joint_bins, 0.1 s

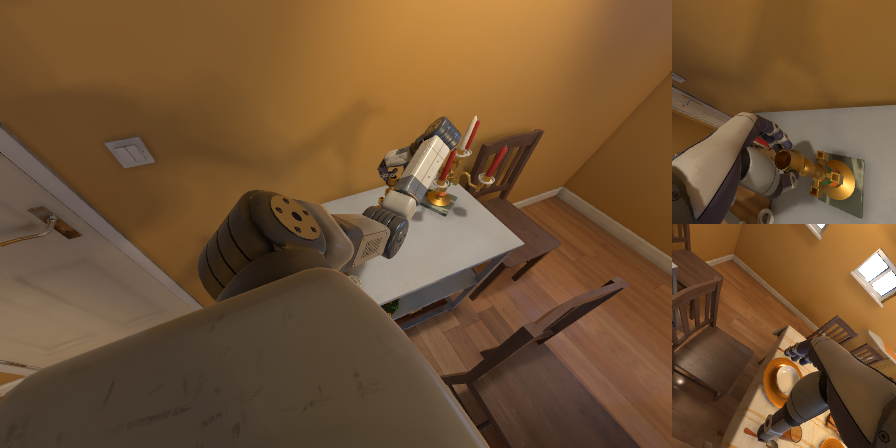R joints 56 79 -29 117 -104 86 -148, 488 -391 1321, 0 0 -100, 100 0 0, 96, tips 15 -12 123, 21 106 124, 4 106 125, -13 107 122, -28 104 102. L joints 44 17 25 63 -45 -109 82, 520 587 1072, 0 0 -100, 61 -79 0, 29, tips 15 -25 124, 23 -69 126, 6 -69 125, -10 -40 66, -22 -40 59. Torso joints 893. Base. Head 66 50. Camera 81 70 1601, 26 59 -77, 92 -40 0

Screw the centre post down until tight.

128 128 128 128 128 128 128 255 128 128 128 128 128 128 128 128 128 128 128 128 128 128 128 127 128 127 130 129 129 126 25 128 128 128 128 129 128 128 128 128 128 128 128 128 128 128 128 128 128 128 128 128
